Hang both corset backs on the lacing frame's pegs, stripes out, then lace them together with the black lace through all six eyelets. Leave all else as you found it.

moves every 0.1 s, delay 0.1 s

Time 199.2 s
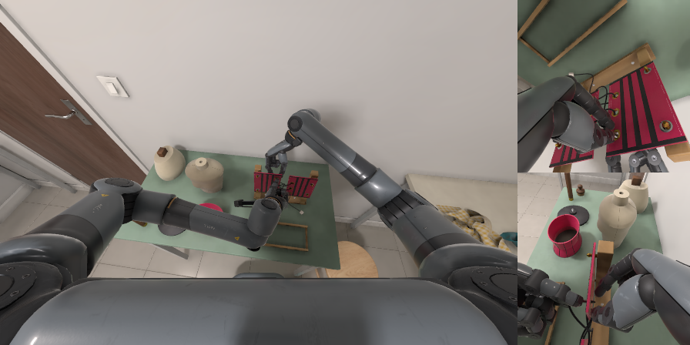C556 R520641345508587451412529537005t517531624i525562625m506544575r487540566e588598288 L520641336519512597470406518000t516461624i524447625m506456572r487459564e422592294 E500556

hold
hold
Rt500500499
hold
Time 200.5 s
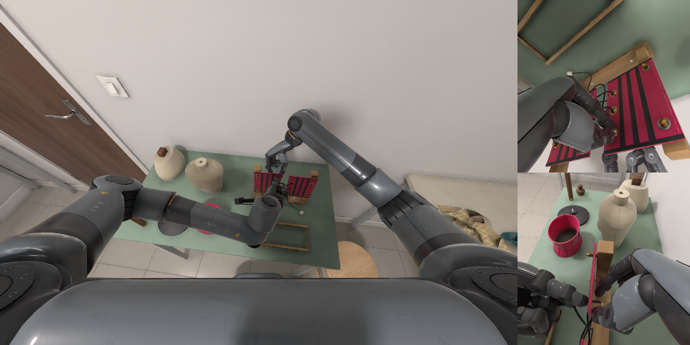C556 R520641345508586450412529537003t517533623i525560625m506544575r487540566e588598287 L520640337519512597470406518000t516461624i524447625m506456572r487459564e422592294 E500556

Rt500503500i500495500
Rt500503500i500495500
Ri500495500
Rt500503501i500495500
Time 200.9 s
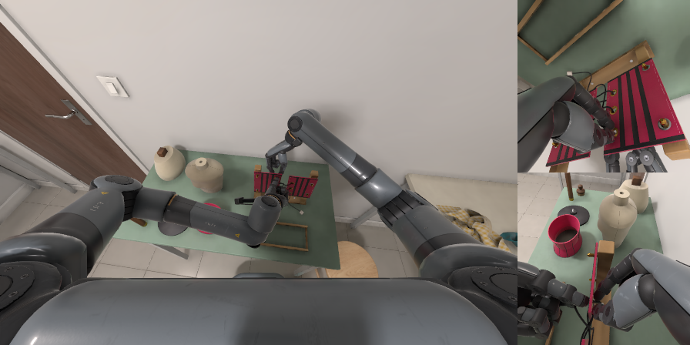C556 R520641345508586450412529537000t517536623i524554625m506544575r487540566e588598287 L520640337519512597470406518000t516461624i524447625m506456572r487459564e422592294 E500556

Rt500503501i500498500
Rt501502499i500496498
Rm500500498r500500498
Rt500504498i499494498m500500497
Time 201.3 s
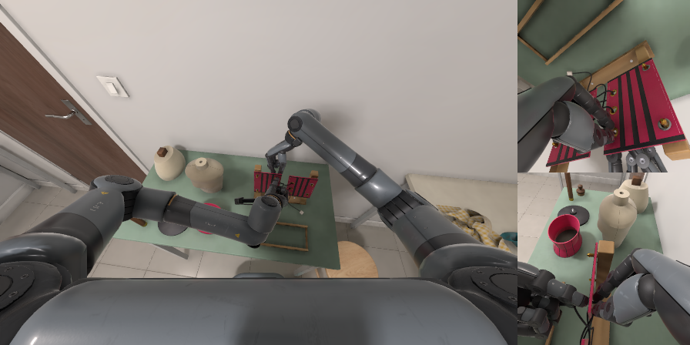C556 R520641345508586450412529537000t517537624i524553625m506544575r487540566e588598287 L520640337519512597470406518000t516461624i524447625m506456572r487459564e422592294 E500556

Rr500500498
R500500499m500500498r500501498
hold
hold
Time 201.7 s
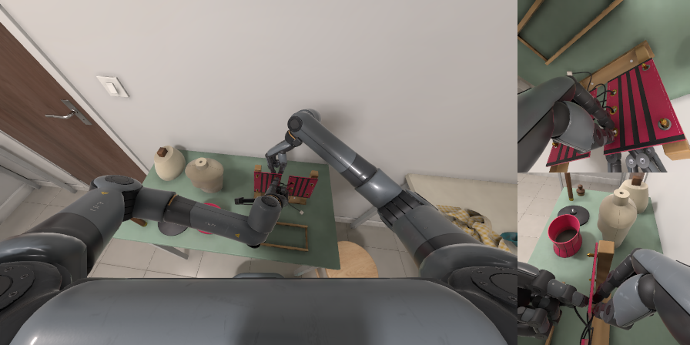C556 R520641345508586450412529537000t516537623i524552625m506544571r487541564e588598287 L520640337519512597470406518000t516461624i524447625m506456572r487459564e422592294 E500556

hold
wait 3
Rt501503500i500497499
Rt500501500i500499500
Rt500499500i500501500
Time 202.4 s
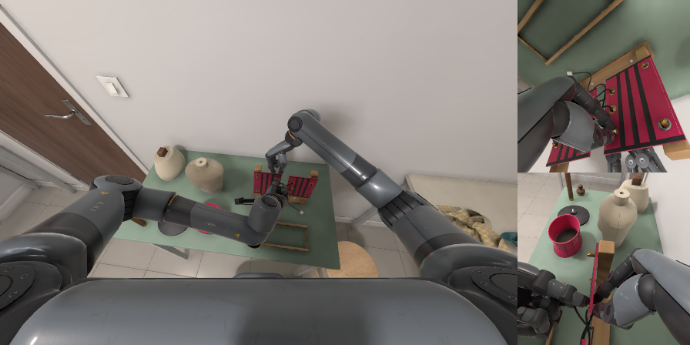C556 R520641345508586450412529537000t516537624i524552625m506544571r487541563e588598287 L520640337519512597470406518000t516461624i524447625m506456572r487459564e422592294 E500556

Rt500498500i500501500
Rt500498500i500502500
Rt500498500i500505500
Rt500494499i501513500m500500501r500500501
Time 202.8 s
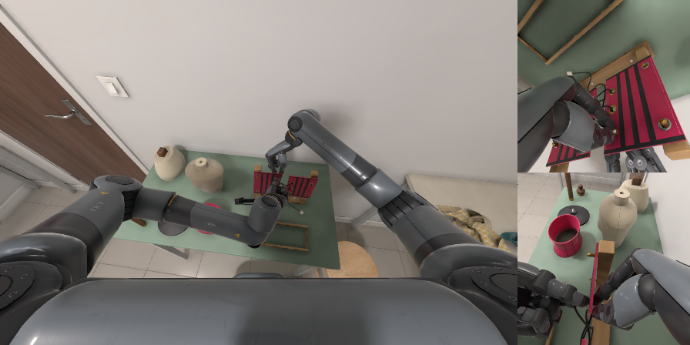C556 R520641345508586450412529537000t516534624i524551625m506544571r487541563e588598287 L520640337519512597470406518000t516461624i524447625m506456572r487459564e422592294 E500556

Rt501494500i502517500m500500502r500499502
Rt501497500i501514498m500500503r500499503
R500500500t501500500i500503499
Ri500496500
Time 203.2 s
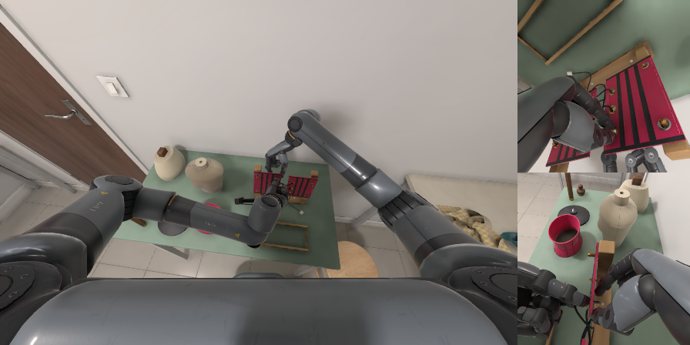C556 R520641344508586450412529537009t516530624i525566624m506544574r487540566e588598287 L520640337519512597470406518000t516461624i524447625m506456572r487459564e422592294 E500556

Rm500500501
R500501500
hold
hold
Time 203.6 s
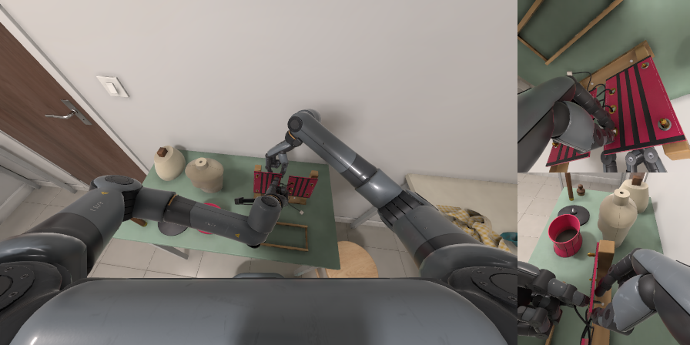C556 R520641345508586450412529537006t516530623i525562625m506544575r487540566e588598287 L520640337519512597470406518000t516461624i524447625m506456572r487459564e422592294 E500556

hold
Rt501503500i500497500
Rt500504500i499495500
hold
Rt500504500i500495500
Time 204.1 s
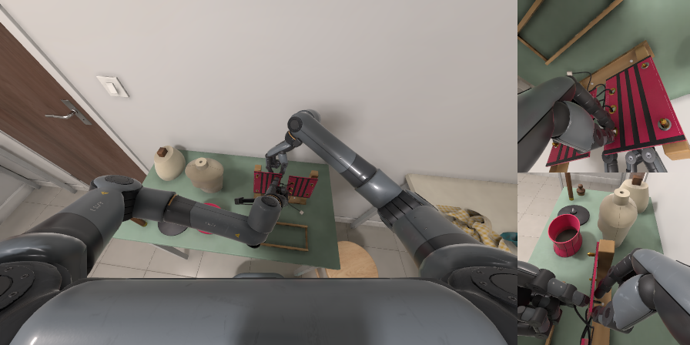C556 R520642345508586450412529537000t517534623i524557625m506544575r487540566e588598287 L520640337519512597470406518000t516461624i524447625m506456572r487459564e422592294 E500556

Rt500504500i499495500
Rt500504500i499495500
Rt500504500i500495500
Rt501500500i500498499
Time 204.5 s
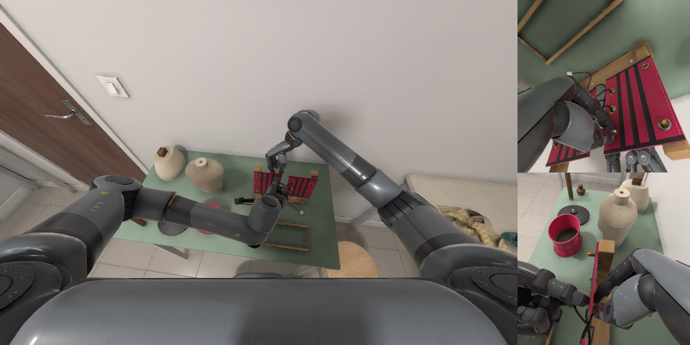C556 R520642345508586450412529537000t517537624i524553626m506544575r487540566e588598287 L520640337519512597470406518000t516461624i524447625m506456572r487459564e422592294 E500556

Rt501502499i500496498m500500499r500500499
Rm500500498r500500498
Ri500499499m500500497
Rt500504499r500501498
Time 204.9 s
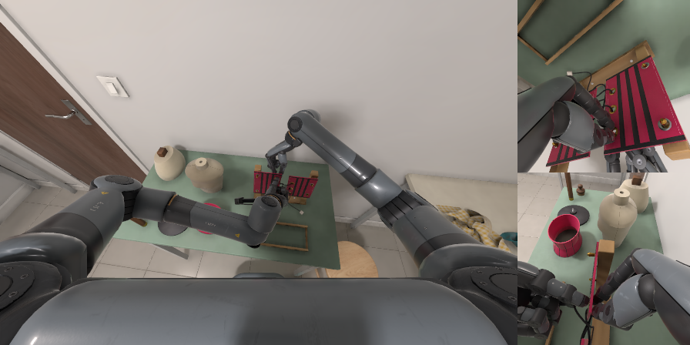C556 R520642345508586450412529537000t517535624i524550625m506544572r487540564e588598287 L520640337519512597470406518000t516461624i524447625m506456572r487459564e422592294 E500556

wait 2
Rt501503499
Rt500501500
Rt500499500i500501500
Rt500499500i500502501
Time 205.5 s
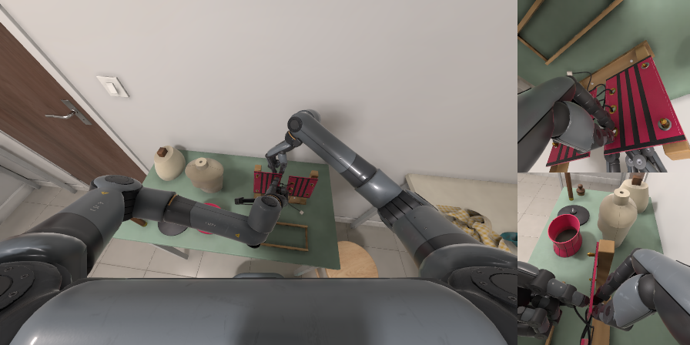C556 R520642345508586450412529537000t516534624i524550625m506544572r487541563e588598287 L520640337519512597470406518000t516461624i524447625m506456572r487459564e422592294 E500556

Rt500498500i500504501
Rt500498500i500505501
Rt500494500i501514502m500500501r500499501
Rt501496500i502516500m500500502r500499502
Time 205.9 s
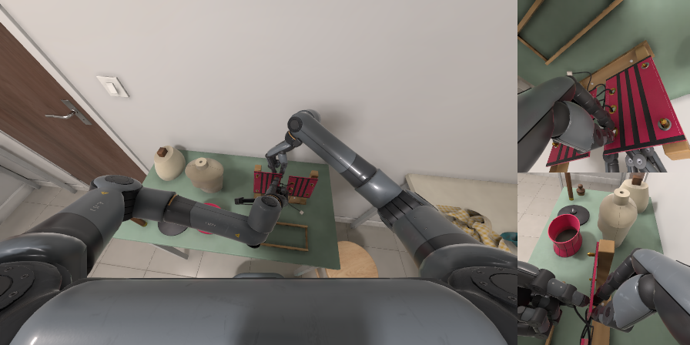C556 R520642345508586450412529537000t516531624i524550625m506544572r487541563e588598287 L520640337519512597470406518000t516461624i524447625m506456572r487459564e422592294 E500556

Rt501498499i502519499r500499503
Ri501505498m500500502r500500502
Ri500499499
Rt501501500i500494500
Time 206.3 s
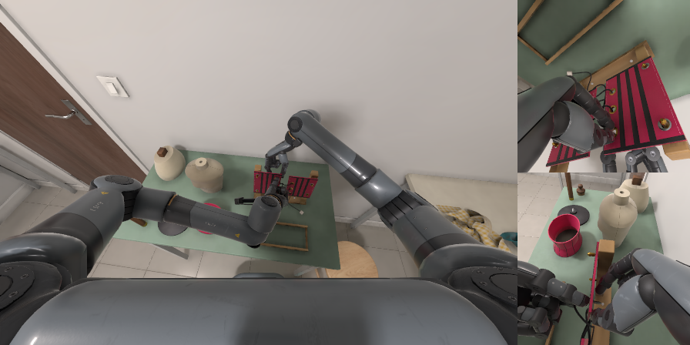C556 R520642345508586450412529537010t516528623i525566625m506544574r487540566e588598287 L520640337519512597470406518000t516461624i524447625m506456572r487459564e422592294 E500556

hold
hold
hold
hold
R500500500
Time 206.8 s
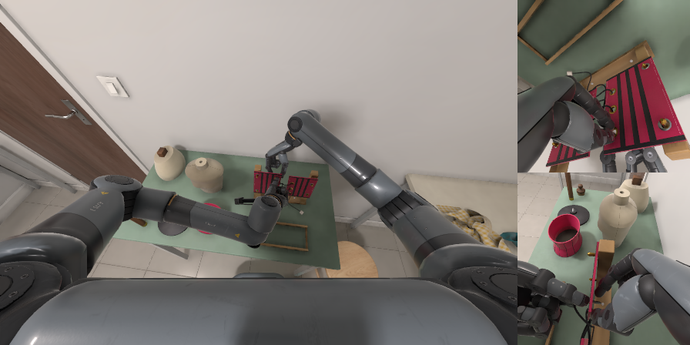C556 R520642345508586450412529537007t517529623i525561625m506544574r487540566e588598287 L520640337519512597470406518000t516461624i524447625m506456572r487459564e422592294 E500556

R501500501
R502500500
R502500500
hold
hold
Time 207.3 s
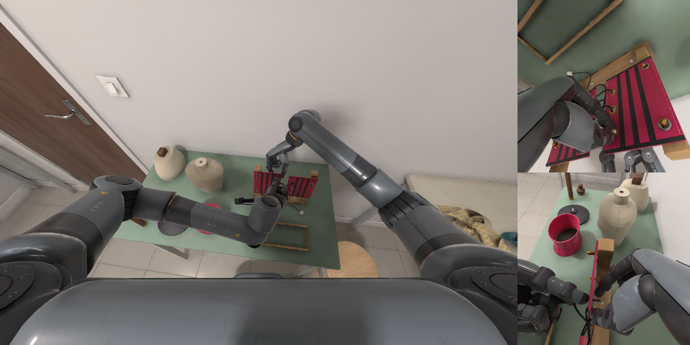C556 R521642345508586450412529537006t517529623i525561625m506544574r487540566e588598287 L520640337519512597470406518000t516461624i524447625m506456572r487459564e422592294 E500556

R499500500i500499500
R498500500t500504500i500496500
Ri500495500
R499500499t500504500i500495500
Rt500504500i500495500
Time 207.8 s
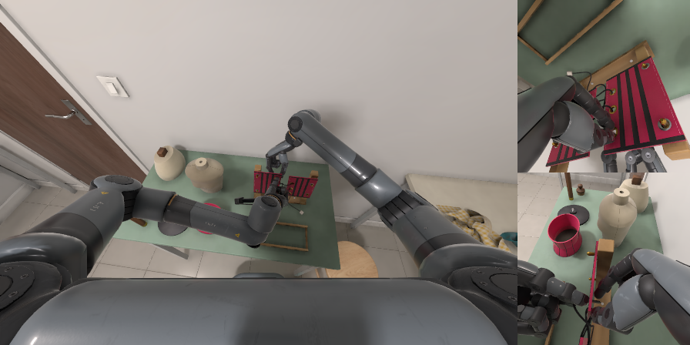C556 R521642345508586450412529537001t517532623i524557625m506544574r487540566e588598287 L520640337519512597470406518000t516461624i524447625m506456572r487459564e422592294 E500556

Rt500504500i500495500
Rt500504500i500495500
Rt500504500
Rt500501500i500497499
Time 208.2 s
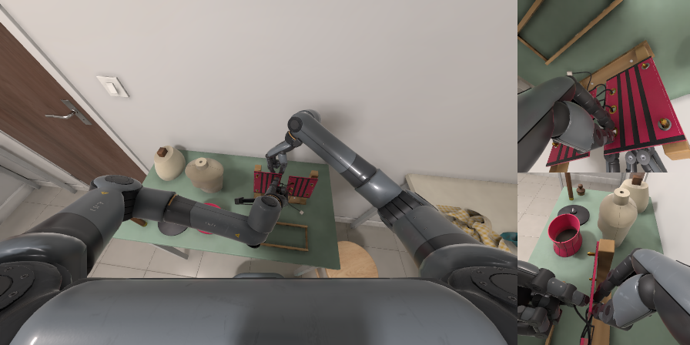C556 R521642345508586450412529537000t517536624i524553626m506544574r487540566e588598287 L520640337519512597470406518000t516461624i524447625m506456572r487459564e422592294 E500556

Rt500502499i500496498m500500499r500500499
Rm500500498r500500498
Rm500500497
Ri500498499r500501498
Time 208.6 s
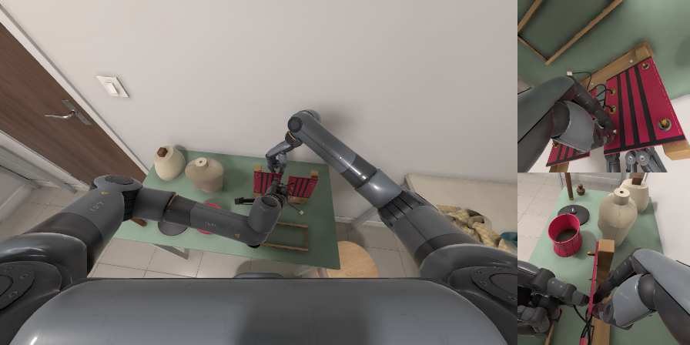C556 R521642345508586450412529537000t517536623i524552625m506544573r487540565e588598287 L520640337519512597470406518000t516461624i524447625m506456572r487459564e422592294 E500556

hold
Rt501504499i500496499m500500499
Rt501506498i500493497m500500497r500500498
Rr500500497
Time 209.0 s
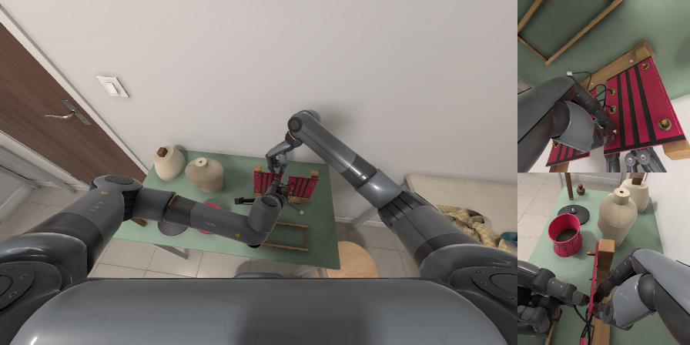C556 R521642345508586450412529537000t517537623i524552625m506544571r487541563e588598287 L520640337519512597470406518000t516461624i524447625m506456572r487459564e422592294 E500556

Rt501506498i500493497m500500497
Rm500500497r500500497
Rm500500497
Rr500501497
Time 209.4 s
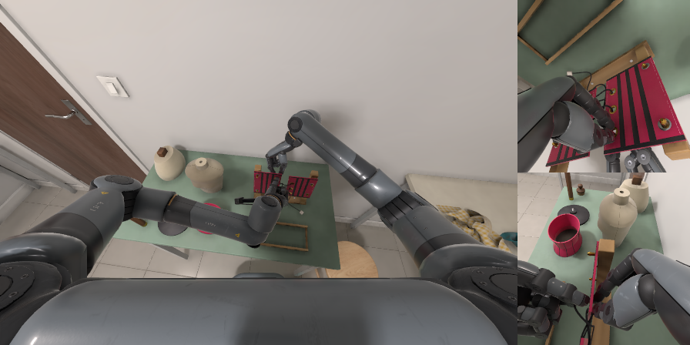C556 R521642345508586450412529537000t517537623i524552625m506544567r487541560e588598287 L520640337519512597470406518000t516461624i524447625m506456572r487459564e422592294 E500556

Rm500501498 Lm500500499
Lt501498499i500501499m500500501
Lt501503500i500496500m500500502r500500502
Lt501507500i501492500m500500504r500500503
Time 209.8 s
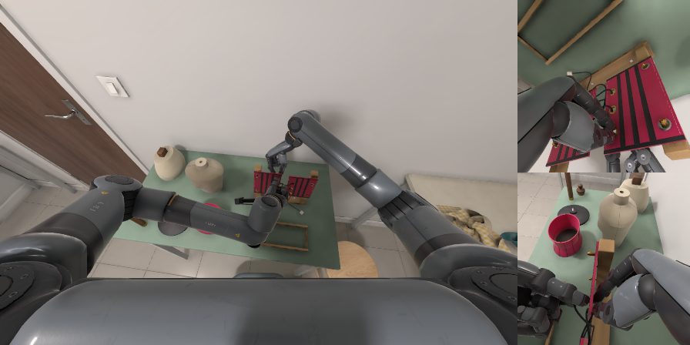C556 R521642345508586450412529537000t517537623i524552625m506545565r487542558e588598287 L520640337519512597470406518000t516462624i524447625m506456572r487459564e422592294 E500556

Lt501507500i501492500
Lt501506500
Lt500504500i500498500
hold
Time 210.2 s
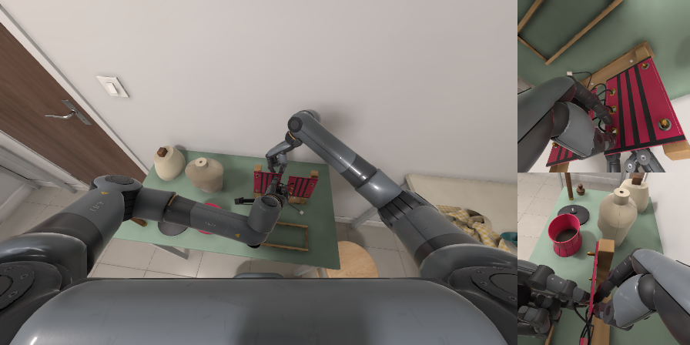C556 R521642345508586450412529537000t517537623i524552624m506545565r487542557e588598287 L520640337519512597470406518005t517468624i525438625m506456575r487459566e422592294 E500556

hold
Lt500501500
L500500499t500501499
L498500492
R500499501 L494500483t500499500
R501499507 L486500477
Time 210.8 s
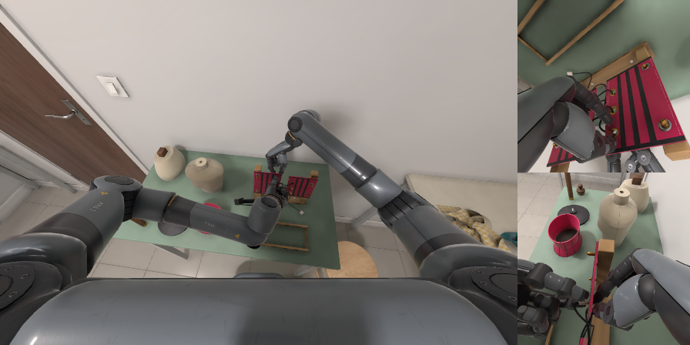C556 R521642345508586450412529537000t517537623i524552624m506545565r487542557e588598287 L519641335519513597470406518006t517470623i525439625m506456575r487459566e420593293 E500556

R502499515501500500500 L479501475
R502496522503501500500 L475503477500500499500t500499500
R503490525506501499500 L473504479500501499500
R504480525510501499500 L472506480
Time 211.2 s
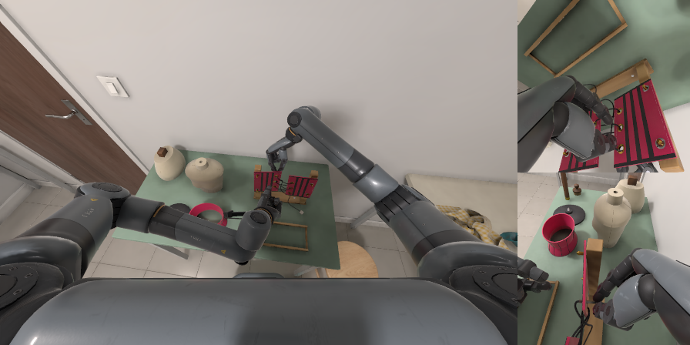C556 R522640352508588453412529539000t517537623i524552624m506545565r487542557e585595292 L510642325519513597469407518005t517469624i525439625m506456575r487459566e411592287 E500556

R504471523512501499500 L473505480
R503459518513501499500 L476504482500500500500
R503451513513501498500 L481503485499501500500
R502447509512500498500 L489502492
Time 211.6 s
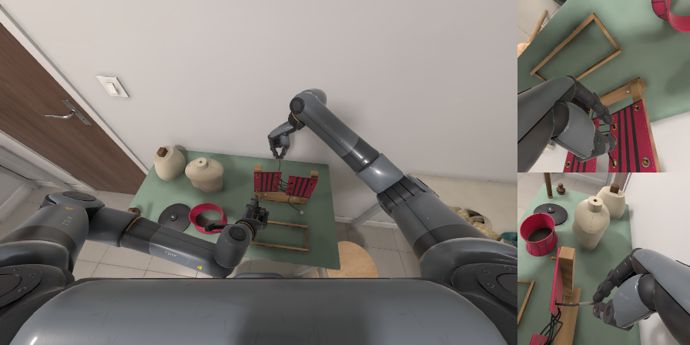C556 R523626362509595469413523544000t516537623i524552624m506545565r487542557e588590294 L499644317520513597469407519005t517469623i525439625m506456575r487459566e401589281 E500556

R502446507511500499500 L496501497500500500500
R502446503510500499500
R502447498508500499500
R502445495507500499500
